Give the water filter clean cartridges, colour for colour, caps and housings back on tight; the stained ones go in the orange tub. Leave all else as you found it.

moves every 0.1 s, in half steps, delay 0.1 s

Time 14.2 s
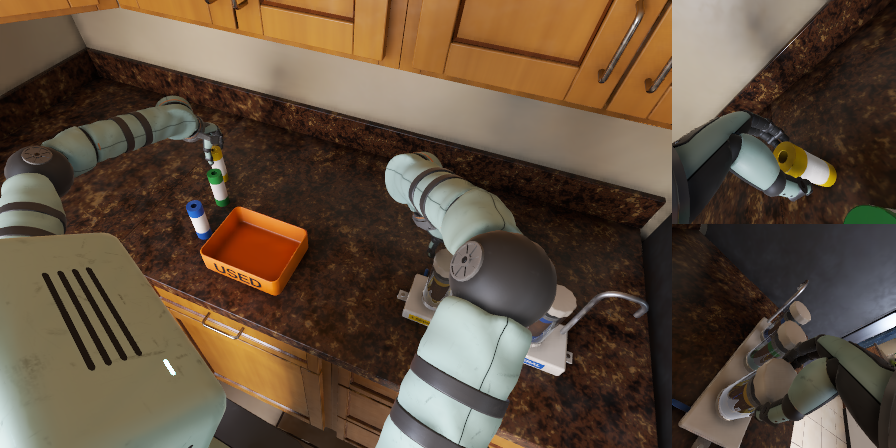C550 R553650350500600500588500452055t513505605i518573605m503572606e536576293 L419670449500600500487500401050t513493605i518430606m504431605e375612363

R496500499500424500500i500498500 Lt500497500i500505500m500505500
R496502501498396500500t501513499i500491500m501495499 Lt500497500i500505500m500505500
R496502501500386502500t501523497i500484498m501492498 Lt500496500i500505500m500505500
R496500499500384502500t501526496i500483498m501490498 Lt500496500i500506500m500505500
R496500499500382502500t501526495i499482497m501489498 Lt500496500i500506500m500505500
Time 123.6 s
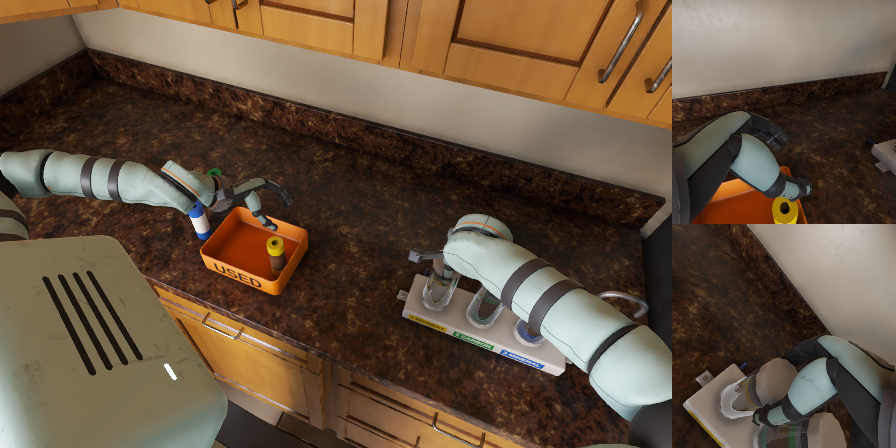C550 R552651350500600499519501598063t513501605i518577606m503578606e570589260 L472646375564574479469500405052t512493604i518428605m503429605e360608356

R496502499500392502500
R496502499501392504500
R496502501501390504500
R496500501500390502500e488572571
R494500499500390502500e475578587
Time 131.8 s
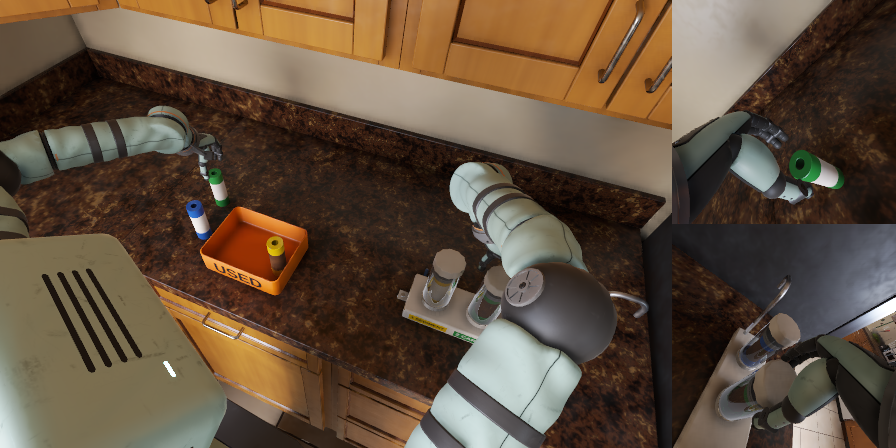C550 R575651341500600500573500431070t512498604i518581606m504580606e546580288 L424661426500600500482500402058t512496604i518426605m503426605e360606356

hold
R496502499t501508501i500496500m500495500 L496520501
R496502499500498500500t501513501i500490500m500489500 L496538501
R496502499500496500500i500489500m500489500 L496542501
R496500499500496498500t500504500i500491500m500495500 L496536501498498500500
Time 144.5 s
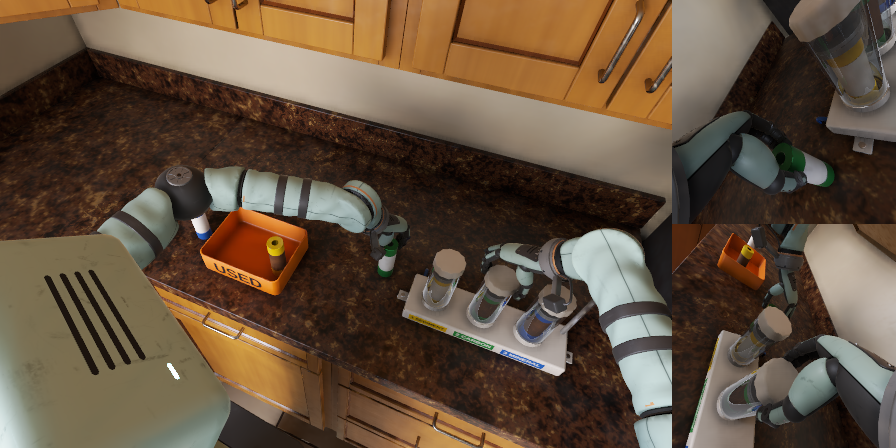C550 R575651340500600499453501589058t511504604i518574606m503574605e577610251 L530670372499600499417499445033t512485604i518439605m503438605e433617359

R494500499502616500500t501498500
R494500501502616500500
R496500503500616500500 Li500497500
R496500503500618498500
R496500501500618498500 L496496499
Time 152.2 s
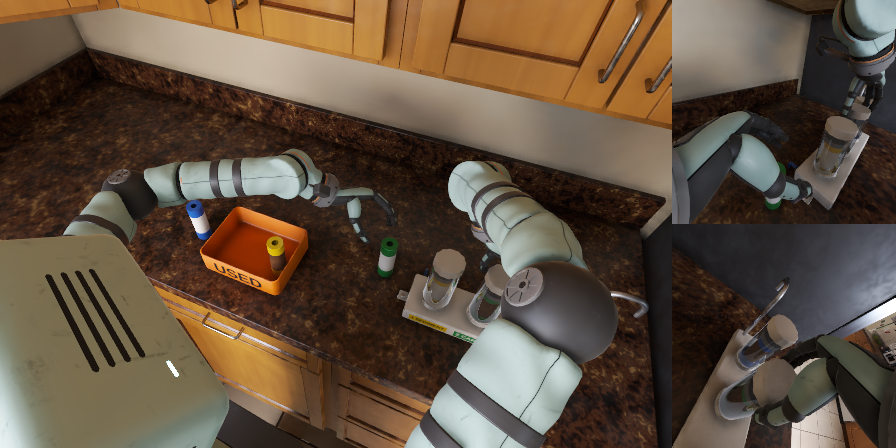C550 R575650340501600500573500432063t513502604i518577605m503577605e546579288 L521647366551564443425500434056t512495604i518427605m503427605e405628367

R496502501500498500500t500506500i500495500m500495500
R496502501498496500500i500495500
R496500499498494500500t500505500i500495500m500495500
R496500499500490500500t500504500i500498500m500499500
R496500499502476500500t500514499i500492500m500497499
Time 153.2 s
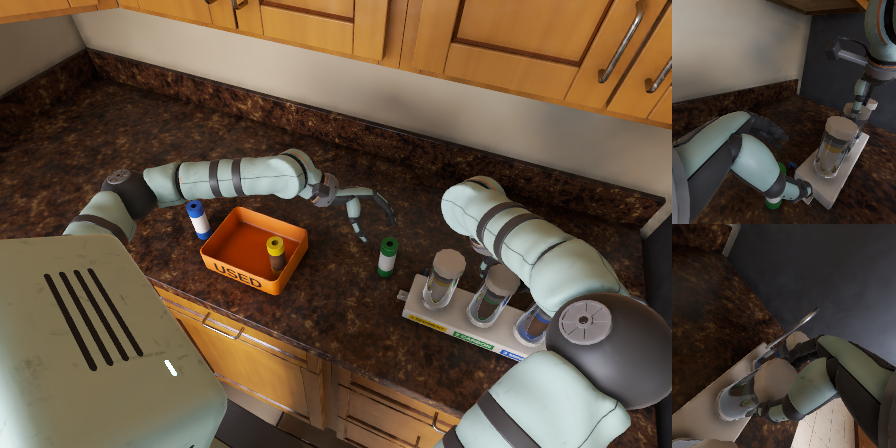C550 R575650341500600500598500482051t513508605i518571606m504571605e555578276 L521647367551564443425500434056t512495604i518427605m503427605e405628367

R496502499500382500500t501521497i499487499
R496502499500382500500t501519498i499488499m500494499
R495502497500382502500t500518498i500489499m500495499
R495502497500384502500
R495502497502388502500
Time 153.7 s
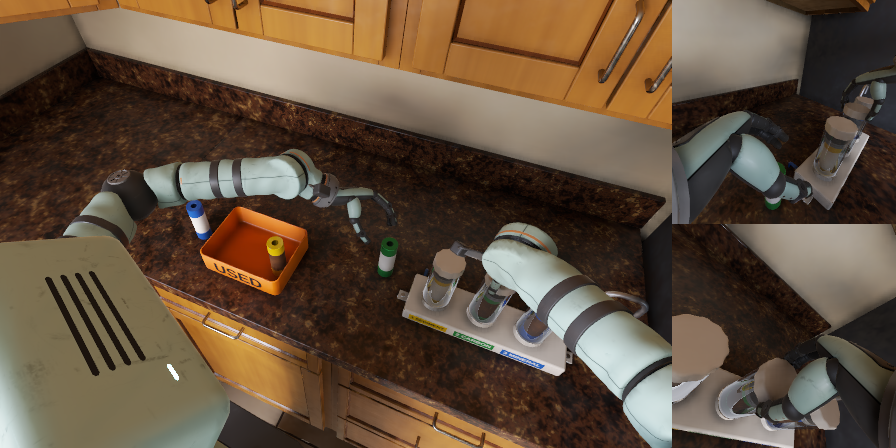C550 R575649341500600499550501587051t513508605i517572605m503571605e573590248 L521647366551564443425500434056t512495604i518427605m503427605e404628367

R496502499502392502500i500488499e523558478
R498500498500390502500i500487499m501494499
R498502498500386502500
R496500499500382502500
R494498499501380504500e496574592
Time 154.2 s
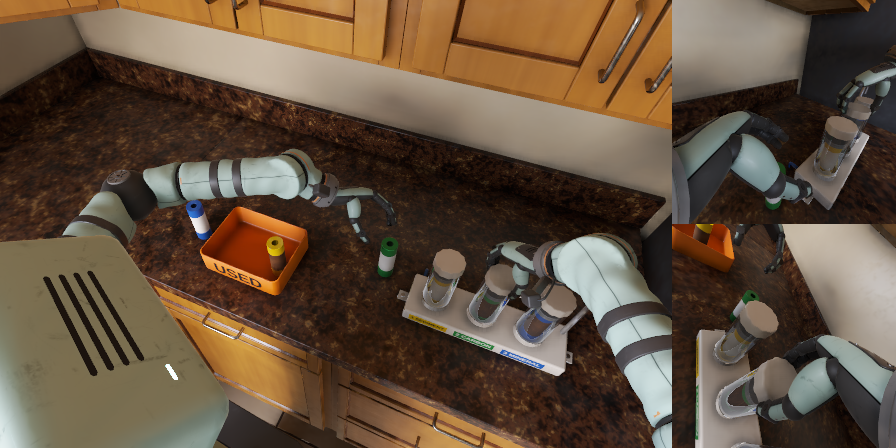C550 R575649340501600499459501591051t514508605i518572605m503571605e576601249 L521647366551564443425500434056t512495604i518427605m503427605e404628367

R494500499501410504500e492572582
R493502497500460502500
R493502497500490500500
hold
Ri499488499
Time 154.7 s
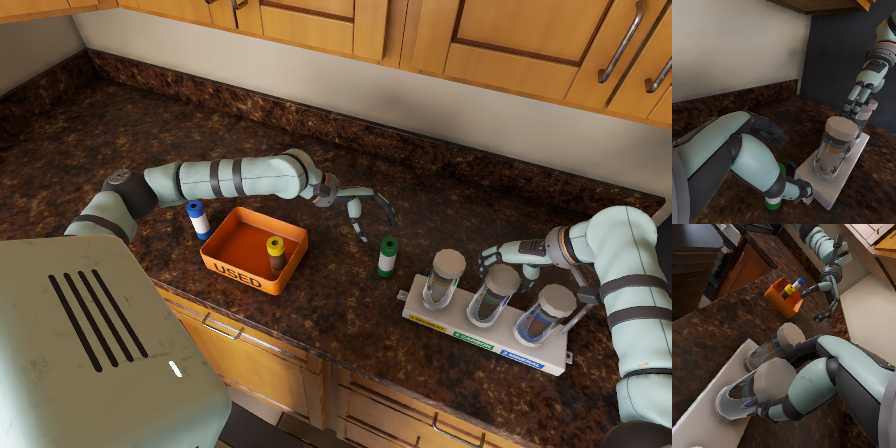C550 R575649340500600500413500550051t513508605i518571605m504571605e575612262 L521647366551564443425500434056t512495604i518427605m503427605e404628367

R493500497500504500500t500509500i500494500m500497500
R493500497500510500500t501500500i501500500m500501500
R494502499498524500500t501499500i500501500e504512487
R494502499498542502500t501499500i500502500m500502500
R495502497500568500500t501499500i499503500m500502500
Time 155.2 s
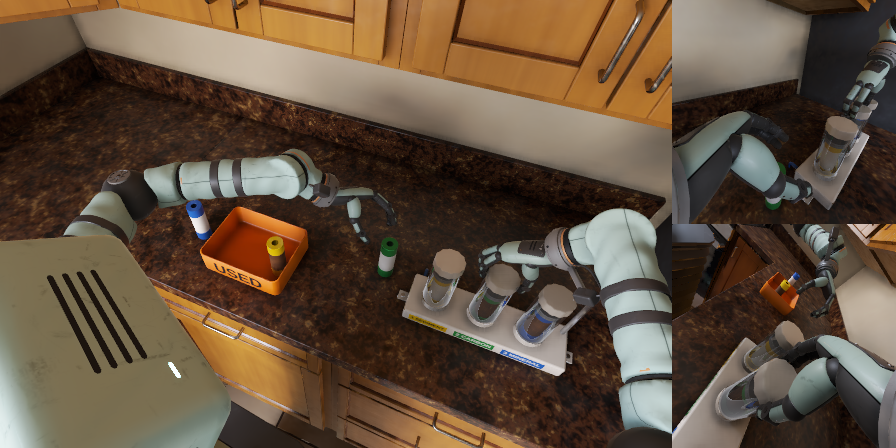C550 R575649340500600500418501557054t512505605i519572605m504572605e576612259 L521647367551564443425500434056t512495604i518427605m503427605e404628367

R496500499500596498500t501498500i500504500m500504500
R496500499500612498500t501496500i500504500m500504500
R496500499502616500500t500497500
R494500501502616500500
R494500501500618500500
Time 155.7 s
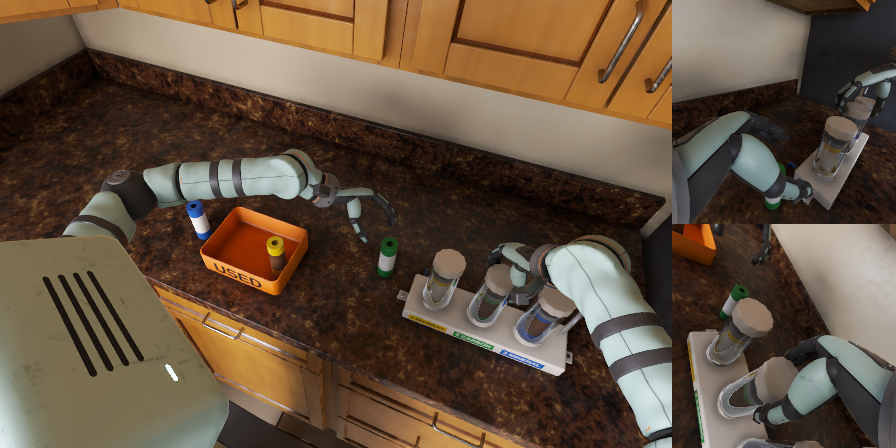C550 R575650340500600499493501600062t513502605i518577605m504577605e577605245 L521647366551564443425500434056t512495604i518427605m503427605e404627367

R496500503500618498500
R496500503500616498500
R496498501500618498500
R496498499500618498500e467470588
R496500499498618498500e453456590
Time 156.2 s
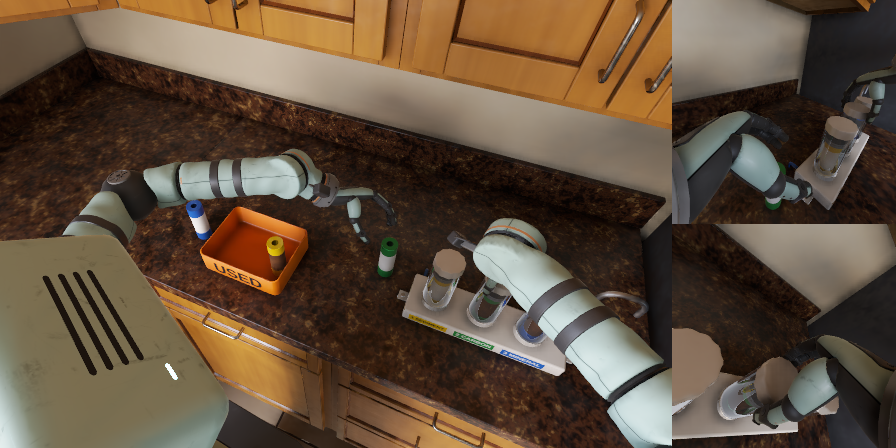C550 R575650341499600501586501551063t513502605i518577605m504577605e573597257 L521647366551564443425500434056t512495604i518427605m503427605e404627367

R498498498498618498500
R498496498497608496500
R493502497496594499500e429464580
R493500497496584501500e405450581
R496492501502556498500e427466554
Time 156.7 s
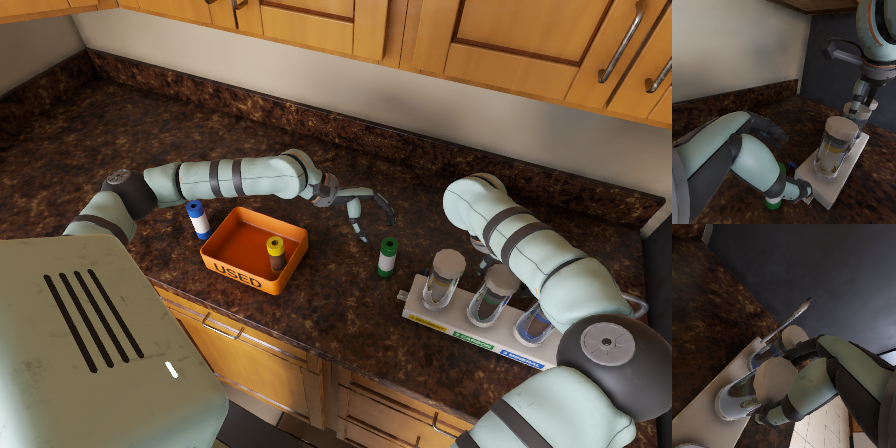C550 R575651340499600500588500452063t513502605i518577605m504577605e556585281 L521647366551564443425500434056t512495604i518427605m503427605e405627367

R496490503
hold
hold
hold
hold
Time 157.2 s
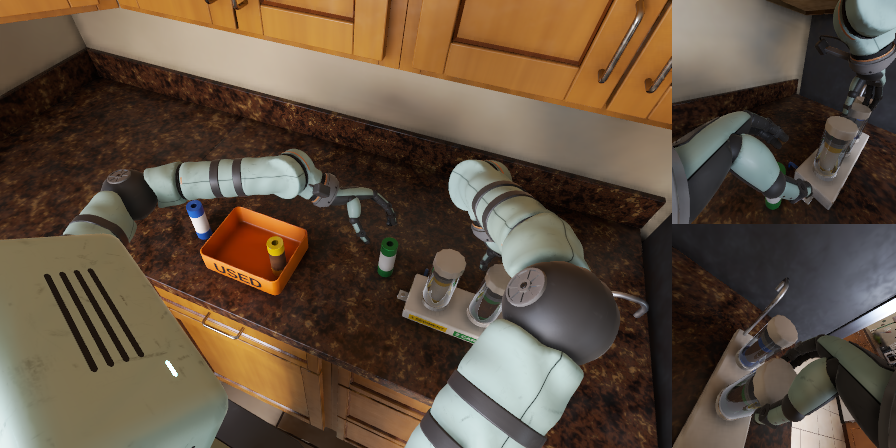C550 R575649340500600501573500432063t513502605i518577605m504577605e546579287 L521647366551564443425500434056t512495604i518427605m503427605e405627367

Rt500504500i500496500m500495500
R496502499498496500500
R498502498498492500500t500505500i500495500m500495500
R498500498500490500500t500504500i500495500m500496500
R496500499500476500500i499498500m500499500
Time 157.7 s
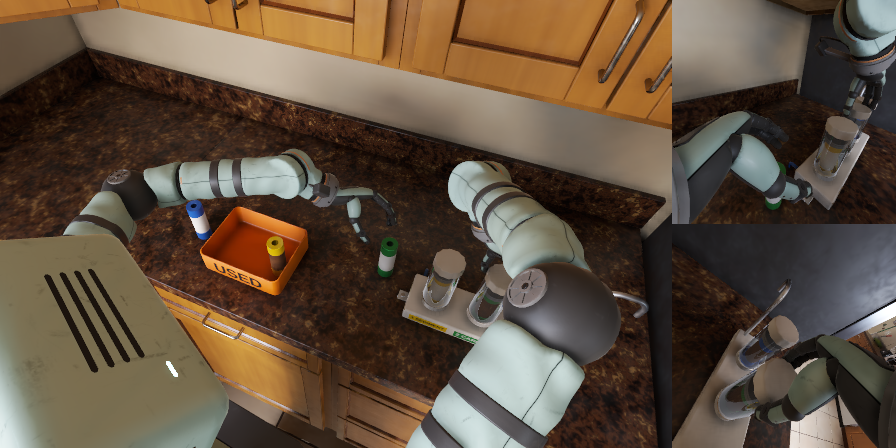C550 R575649341500600499575500434056t513505605i518573605m504573605e546579287 L521647367551564443425500434056t512495604i518427605m503427605e405627367

R496500499500456500500t500514500i499493500m500496500
R498500498500426500500t500523497i499487499m500493499
R496500499500398500500t500527496i500484499m500492499
R495500497500384500500t500527495i500483498m500490498
R495500497502380502500
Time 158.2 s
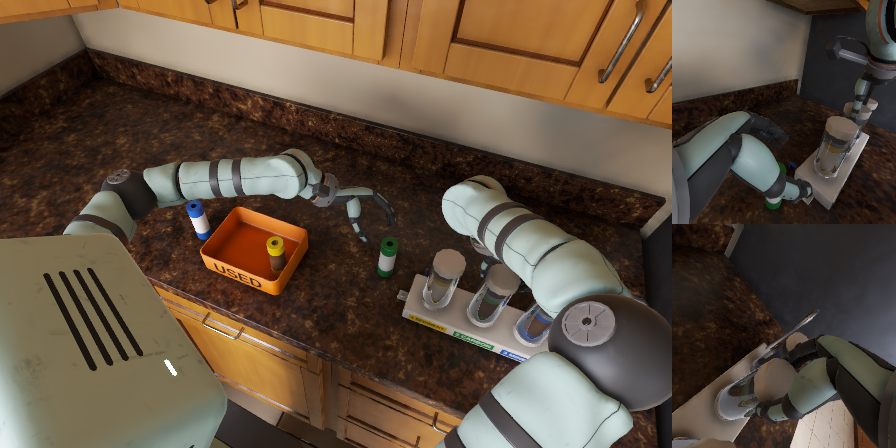C550 R575649341500600499600500495050t514508605i518571606m503571605e559579270 L521647367551564443425500434056t512495604i518427605m503427605e405627367

R496500499500382502500t499524496
R495500497500382502500t499522496i500485498m501491498
R495500497500384502500t499519498i500488499m501493499
R495502497500386502500t498513498i500491499m500495499
R495500497502388502500t498510499i499493500m500495500
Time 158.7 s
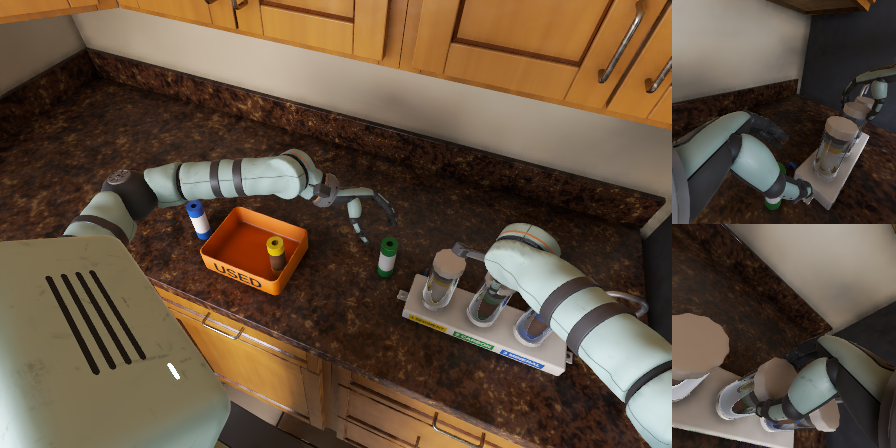C550 R575649341500600499558501582050t514508605i518571605m504571605e571588250 L521647366551564443425500434056t512495604i518427605m503427605e405628367

R495500497502390502500t498508500i500494500m500496500e523562480
R497500496500390502500t499508500i500493500m500495500
R497500496500386502500t500513499i500491499m500494499
R496500499500382502500t500519498i499486499m500491499
R496500499501382504500t500526495i499482498m501489498e494568592
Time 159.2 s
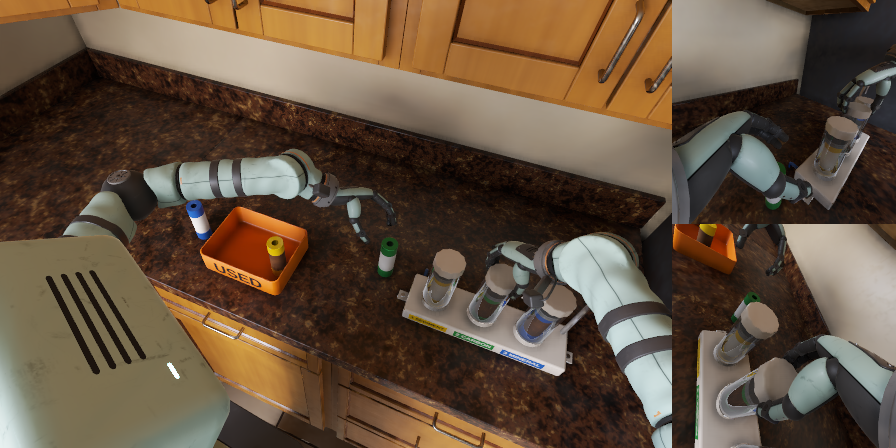C550 R575649340501600499457501590052t513508605i518572605m503572605e576601249 L521647367551564443425500434056t512495604i518427605m503427605e404628367

R495500497501416504500t500525496e491562576
R495502497500464502500t500523496i500484498
Rt500521497i499486499m500491499
R495500497500498500500t500519497i499487499m500492499
Rt500518498i499489499
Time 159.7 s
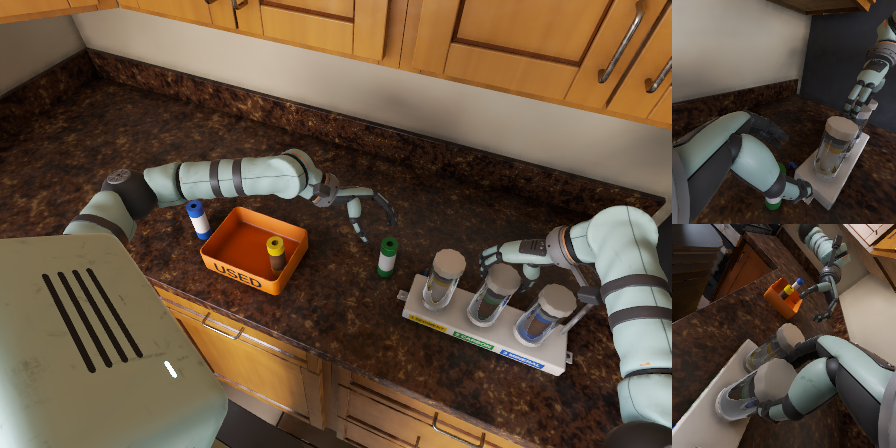C550 R575649340500600500413500550050t513508605i518571605m504571605e575611261 L521647366551564443425500434056t512495604i518427605m503427605e405627367

Rt500515498i500490499m500493499
R494502499500504500500t500507500i500495500m500497500
R494502499500510500500t499500500i500501500m500501500e502512498
R496500499498526500500t500499500e506518485
R496500499498544500500t501499500i500502500m500502500
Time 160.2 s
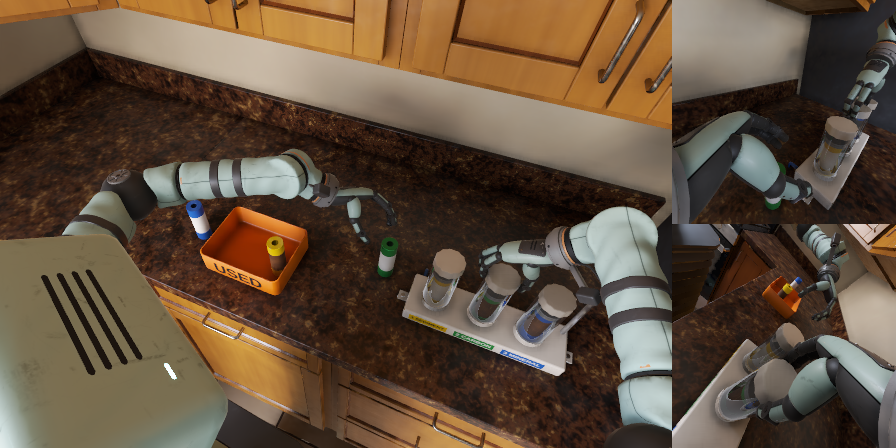C550 R575649340500600500415500553052t512506605i518571605m503572606e575611261 L521647366551564443425500434056t512495604i518427605m503427605e404627367

R496502499500572498500t501499500i500502500m500502500
R496500499500600498500t501497500i500504500m500504500
R496500499500612498500t501495500i500505500m500504500
R496500499500616498500t500496500
R494500501502616500500t500498500i500501500
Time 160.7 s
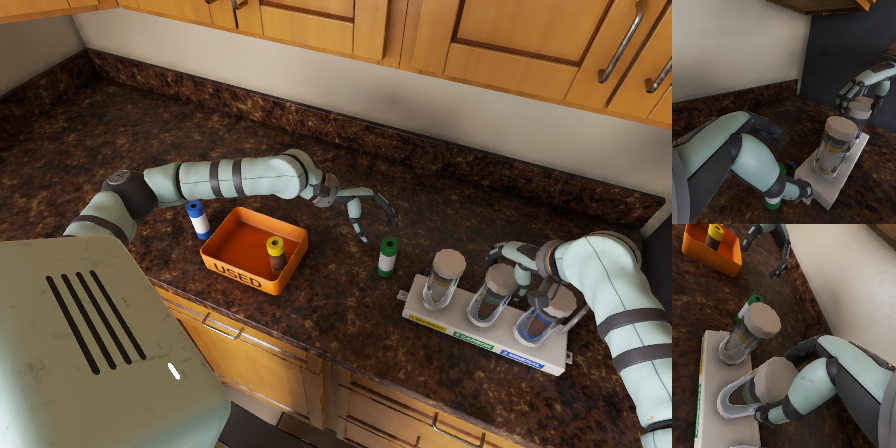C550 R575649340501600499474501596060t513503605i518576606m503576606e578607247 L521647366551564443425500434056t512495604i518427605m503427605e404628367

R492500503502616500500
R494500503500618500500
R496500501500618498500
R498500500500618498500
R498500500500618498500e465466588
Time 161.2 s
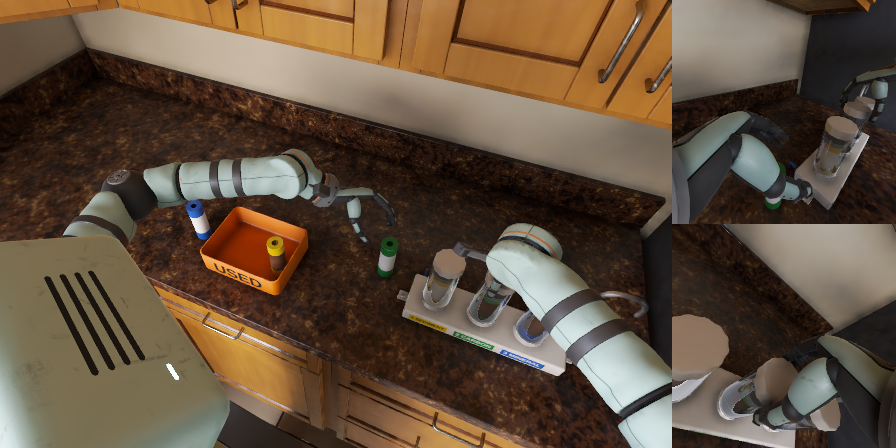C550 R575649341499600500574501567063t513501605i518577606m503577605e575599253 L521647366551564443425500434056t512495604i518427605m503427605e404628367

R496500499498618498500e451456592
R496498499497618496500
R496498499497606496500
R493500497496590499500e432464573
R493500497498582500500e408450575
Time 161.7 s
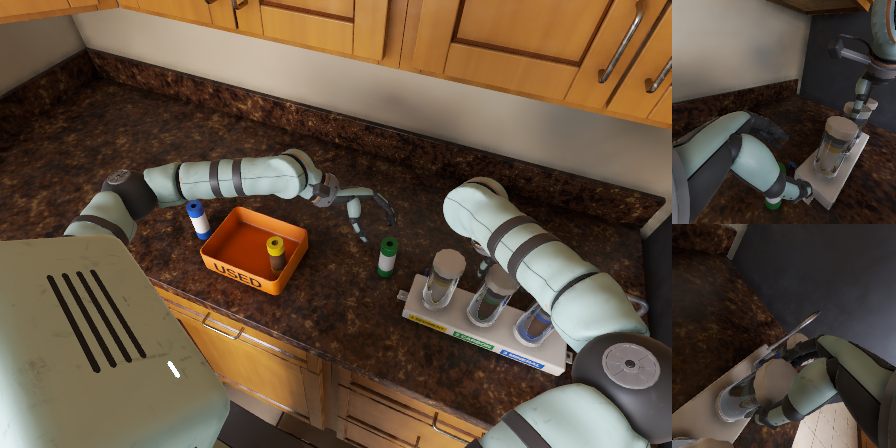C550 R575649341500600500594500466063t513501605i518577606m503577605e561588277 L521647367551564443425500434056t512495604i518427605m503427605e405628367

R496492499502554498500e431468553
R496492501502520498500e477496520
hold
hold
hold
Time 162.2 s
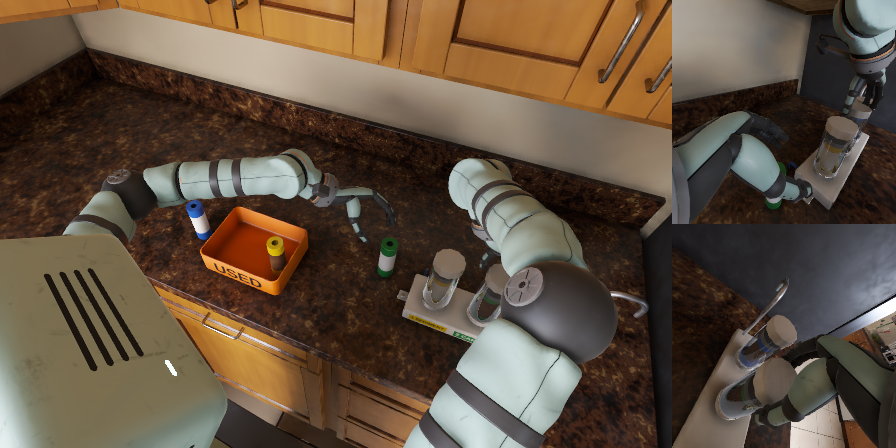C550 R575649341500600500573500432063t513501605i518577606m503577605e546579287 L521647366551564443425500434056t512495604i518427605m503427605e405627367

hold
R496500501500498500500t500504500i500496500m500496500
R496500501500496500500t500510500i500491500m500495500
R496500499500494500500t500505500i500496500
R496500499500488500500t500504500i500496500m500495500
